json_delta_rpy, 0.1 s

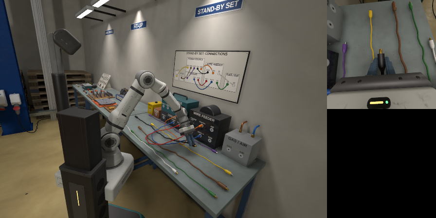R 298 -481 82, -37 -46 -81, -79 62 1, 20. Base. Camera -637 -457 616, 93 19 -31, 23 -97 7

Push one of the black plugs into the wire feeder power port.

{"arm": {"position": {"x": -1.4, "y": -0.7, "z": 19.0}, "rotation": {"roll": -2.8, "pitch": 2.3, "yaw": -0.1}, "grip": 0.00}}
